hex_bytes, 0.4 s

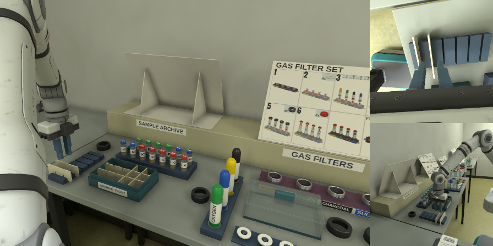R -390 402 708, 0 100 0, 45 0 89, 20. Camera 486, 1 37 93, 100 -3 0

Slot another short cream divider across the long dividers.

81280786080F8087B5D09
